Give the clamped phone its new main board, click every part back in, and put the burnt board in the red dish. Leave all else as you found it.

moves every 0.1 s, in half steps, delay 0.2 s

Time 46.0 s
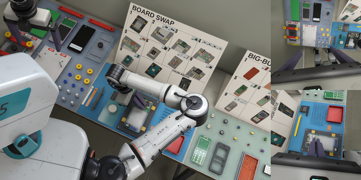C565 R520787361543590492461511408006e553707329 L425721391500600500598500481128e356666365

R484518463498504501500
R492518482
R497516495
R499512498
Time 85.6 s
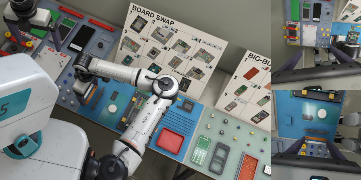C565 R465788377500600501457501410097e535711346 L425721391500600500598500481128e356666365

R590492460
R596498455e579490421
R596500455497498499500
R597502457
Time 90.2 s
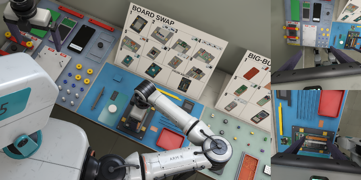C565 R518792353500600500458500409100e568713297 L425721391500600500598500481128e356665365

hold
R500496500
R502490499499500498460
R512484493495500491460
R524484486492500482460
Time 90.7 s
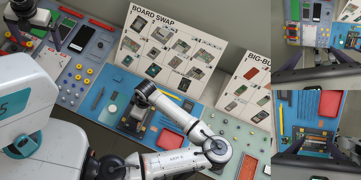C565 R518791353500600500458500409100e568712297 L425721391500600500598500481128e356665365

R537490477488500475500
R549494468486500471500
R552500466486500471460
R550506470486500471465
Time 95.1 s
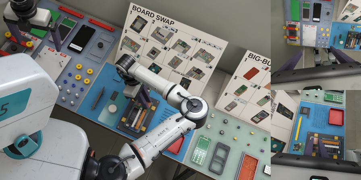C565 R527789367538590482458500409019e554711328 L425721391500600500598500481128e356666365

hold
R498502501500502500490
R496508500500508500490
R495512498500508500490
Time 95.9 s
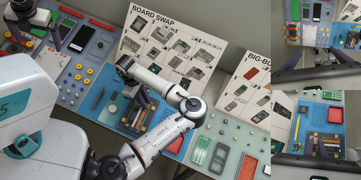C565 R526791367538591480454500411019e553712329 L425721391500600500598500481128e356666365

R498500501501500502506
R498500501
R498500501500500500500
hold
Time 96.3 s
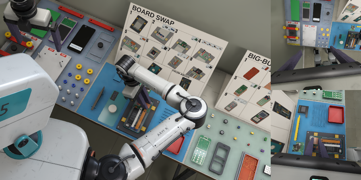C565 R526791367537591481454500411019e553713329 L425721391500600500598500481128e356666365

hold
R500496500
R500490500
R506490499500498500487
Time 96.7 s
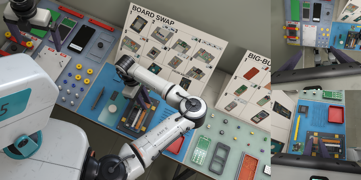C565 R526791367538591481454500411025e553713329 L425721391500600500598500481128e356666365

R513496495500494500500
R513498495500492500500
hold
hold
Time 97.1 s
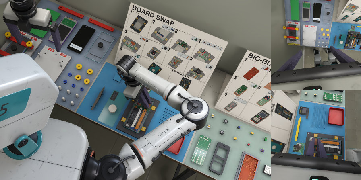C565 R528790366538591482457500409012e555712327 L425721391500600500598500481128e356666365

R500500500500500500497
hold
R500502500
R502506499
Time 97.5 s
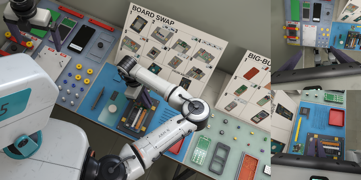C565 R528790366538591482458500409007e555712327 L425721391500600500598500481128e356666365

R503512498
R503514498
R502512499
R500512500
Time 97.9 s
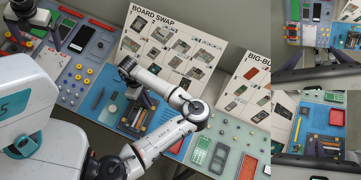C565 R529791366538591482458500409007e555712327 L425721391500600500598500481128e356666365

hold
hold
R503494501
R505480502500500500509
R524470502500500500500
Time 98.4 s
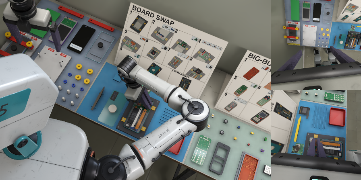C565 R528791366538591482458500409007e555712327 L425721391500600500598500481128e356666365

R548474500
R574484502
R594494504
R601502505
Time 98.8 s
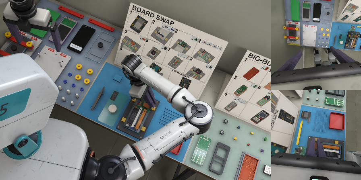C565 R536786366538591482458500409016e559710321 L425721391500600500598500481128e356666365

R596510503e520498459
R577520502e511498475
R552526503e507506484
R526518501
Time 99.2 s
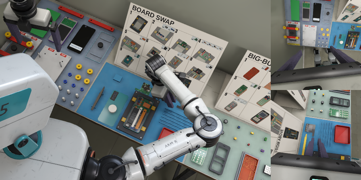C565 R558787367538591482458500409016e563710312 L425720391500600500598500481128e356665365

hold
hold
hold
R500512500
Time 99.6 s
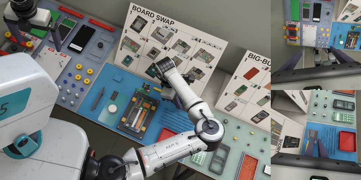C565 R563791367538591482458500409016e563711311 L425721391500600500598500481128e356665365

R500522500
R500520500
R498514501
hold
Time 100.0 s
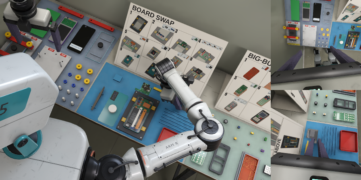C565 R563793367538591482458500409016e563712312 L425721391500600500598500481128e356665365

hold
R500500500500500500497
hold
hold
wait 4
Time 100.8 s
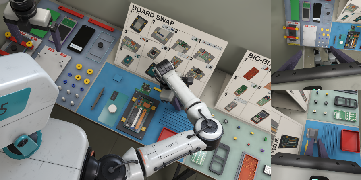C565 R563795367538591482458500409016e563713312 L425721391500600500598500481128e356665365

R500498500500500500497
hold
R500500500500500500497
hold
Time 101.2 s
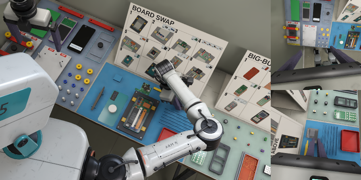C565 R563795367538591482458500409011e563713312 L425721391500600500598500481128e356665365

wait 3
R500496500
R500488500
R501478502
R496472500
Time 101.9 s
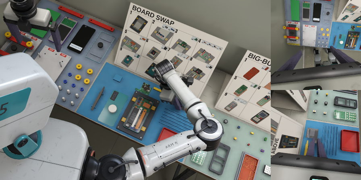C565 R563794367538591482458500409010e563712312 L425721391500600500598500481128e356665365

R476472498
R452474497
R426480498
R405488499
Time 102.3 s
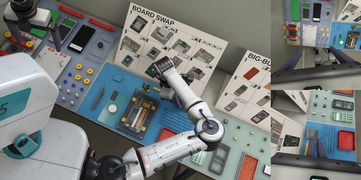C565 R559788367538591482458500409010e563711313 L425721391500600500598500481128e356665365

R397496496e473492550
R395500497e469494554
R396502499
R400508497
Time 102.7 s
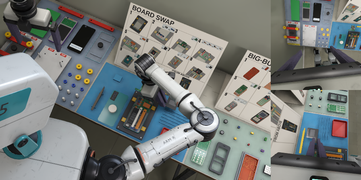C565 R538786367539590482458500409010e557710323 L425721391500600500598500481128e356666365

R419514495
R442518498
R469520499
R491516500
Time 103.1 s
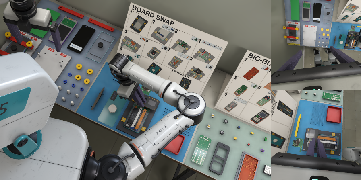C565 R518788366539590482458500409010e549712334 L425721392500600500598500481128e356665365

R500510500
R502506499
R502504499
R500504500500500500506
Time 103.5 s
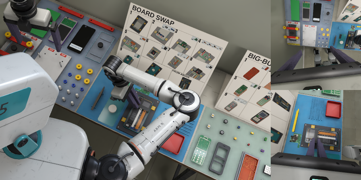C565 R516791366539590482458500409010e549713335 L425721391500600500598500481128e356665365

hold
hold
hold
hold
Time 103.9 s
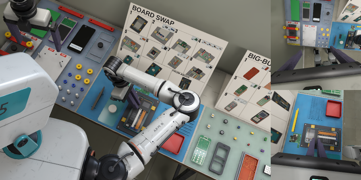C565 R516791366538591482458500409010e549713335 L425721391500600500598500481128e356665365

hold
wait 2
R500492500
R503484501
R520486503
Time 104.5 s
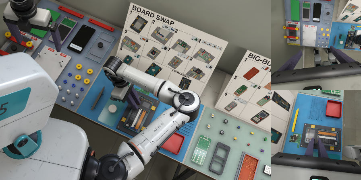C565 R516791366539590482458500409016e549713335 L425721391500600500598500481128e356665365

R537492504
R541498504
R537502504
R525506504
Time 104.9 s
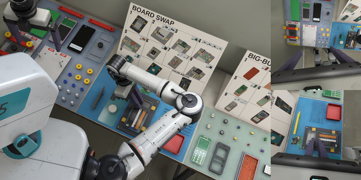C565 R521789367538591482458500409016e552712331 L425721391500600500598500481128e356665365

R513508502
R503510501
R500512500
R500512500
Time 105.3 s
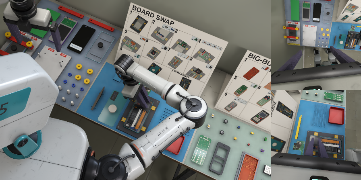C565 R526790367538591482458500409016e553713329 L425721391500600500598500481128e356665365

R500514500
hold
R500514500
hold
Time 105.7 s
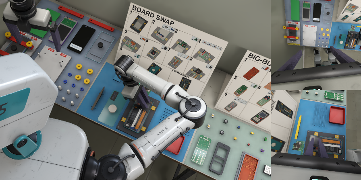C565 R526791367539590482458500409016e553713330 L425721391500600500598500481128e356665365

hold
R500498500
R497482499502500503536
R475474496506500510500
R447476491508500518500
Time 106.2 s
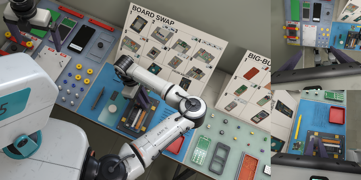C565 R526790367538591482458500409016e553712329 L425721392500600500598500481128e356665365

R421486490511500524500e505492493
R403496486511500528500e500496500
R395504486512500530500
R396514487513500532500
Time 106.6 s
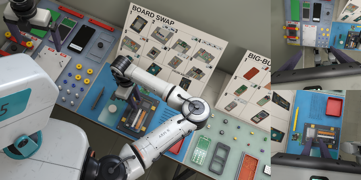C565 R509786365522597490458500409052e554711328 L425721391500600500598500481128e356666365

R415526488511500528500
R442530491508500523500
R470520496506500515500
hold
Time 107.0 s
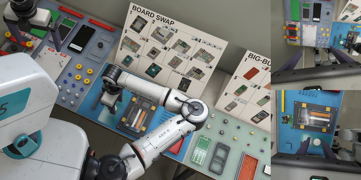C565 R491791363502600499458500409052e555715327 L425721391500600500598500481128e356665365

hold
hold
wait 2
R502502499
hold
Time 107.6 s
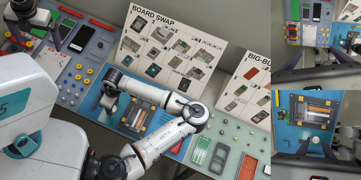C565 R490792363500600500458500409052e555716326 L425721391500600500598500481128e356665365

hold
hold
R498508501
R498516501
R498516501
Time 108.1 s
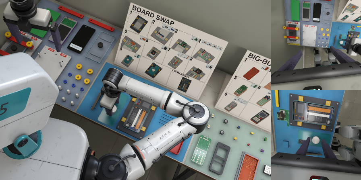C565 R490792363500600500458500409052e555717326 L425721391500600500598500481128e356665365

R498512501
hold
hold
R500500500500500500460
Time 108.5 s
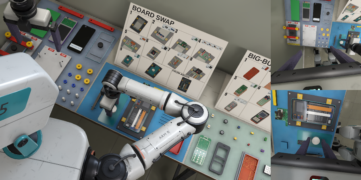C565 R490795363500600500458500409052e555718327 L425721391500600500598500481128e356665365

R500500500500500500460
R500500500500500500460
hold
R500500500500500500463
hold
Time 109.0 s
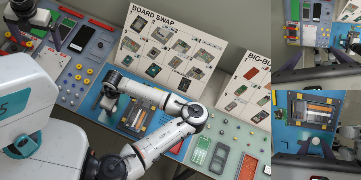C565 R489795363500600500458500409035e555718327 L425721391500600500598500481128e356665365

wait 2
R500492500
R500484500
R500482500
R502480499
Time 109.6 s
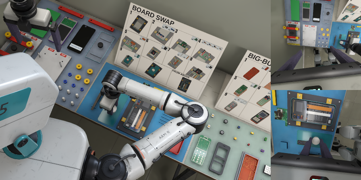C565 R490794363500600500458500409034e555717326 L425721391500600500598500481128e356665365

R516472496
R533468493
R557474486
R576482480
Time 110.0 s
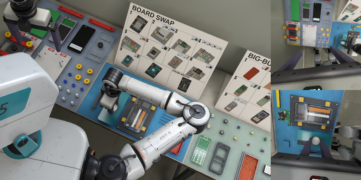C565 R492789362500600500458500409034e557715323 L425721392500600500598500481128e356665365

R584492478
R582500479
R565512481
R546518488e512494461
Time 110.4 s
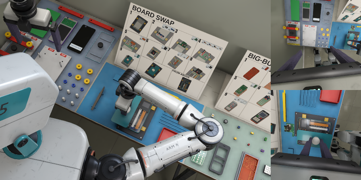C565 R508785358499600500458500409034e566714305 L425721391500600500598500481128e356665365

R523512496e505494484
R507502501
R500500500499500498500
hold
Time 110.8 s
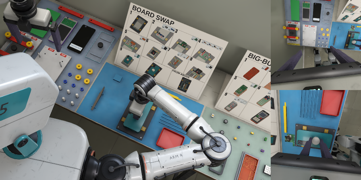C565 R517788356500600500458500409034e567713300 L425721391500600500598500481128e356666365

R500500500
hold
R500506500
R500514500
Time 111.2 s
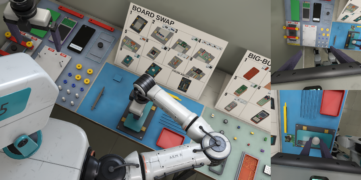C565 R517788356500600500458500409034e567713300 L425721391500600500598500481128e356666365

R500514500
R500510500
R500512500
R500516500
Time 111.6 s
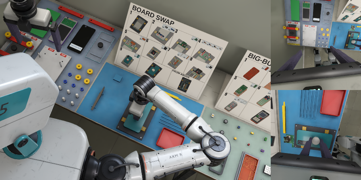C565 R517791356500600500458500409034e567714301 L425721391500600500598500481128e356666365

R500520500
R500526500
hold
hold
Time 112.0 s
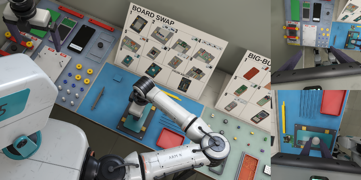C565 R517791356500600500458500409034e567714301 L425721391500600500598500481128e356665365

hold
R500514500
R500504500500500500518
R500502500
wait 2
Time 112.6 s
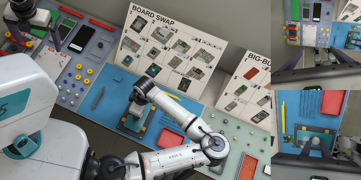C565 R517791356500600500458500409034e567714301 L425721392500600500598500481128e356666365

hold
hold
R500498500
R500492500
R500482500
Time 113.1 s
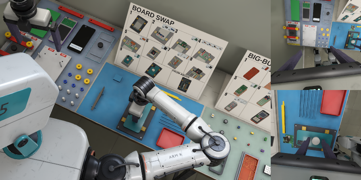C565 R517791356500600500458500409052e567714301 L425721391500600500598500481128e356666365

R500476500
R502474503499500498472
R509472525495500491500
R515472551490500483500
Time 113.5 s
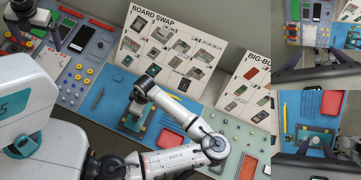C565 R517787356501600500458500409052e567713301 L425721391500600500598500481128e356666365

R523484577488500475500
R529496596488500470500
R532510601488500470500e435492608
R531524595488500470500
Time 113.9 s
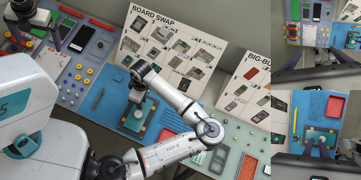C565 R521782369515599492458499409024e559711321 L425721391500600500598500481128e356665365

R524536571490500471500
R516542544493498476500
R507528521498498488500
hold
